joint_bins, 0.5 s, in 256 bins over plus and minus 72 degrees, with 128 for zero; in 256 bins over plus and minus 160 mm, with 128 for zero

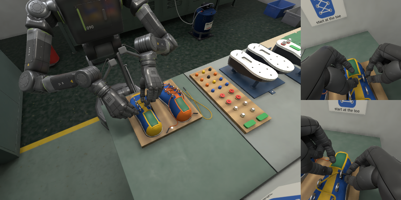R joints 59 27 -55 97 32 -57 73, 604 -13 100, 18 57 -80, 98 -8 17, 0, tips 14 40 125, 16 55 125, 7 44 66, -10 41 59, -21 40 53. L joints 56 18 -41 101 25 -77 61, 599 32 132, 20 -41 -89, -98 -10 -18, 4, tips 15 -33 124, 16 -60 125, 6 -44 75, -10 -40 65, -22 -40 58. Torso joints 238. Base. Camera 934 -85 604, -56 24 -80, 44 90 -4

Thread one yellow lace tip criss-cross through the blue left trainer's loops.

136 130 120 132 117 112 125 0 128 128 128 128 128 128 128 128 128 128 128 128 128 128 128 129 134 130 140 134 119 131 12 128 128 128 128 128 128 128 128 128 128 128 129 128 129 130 128 128 128 128
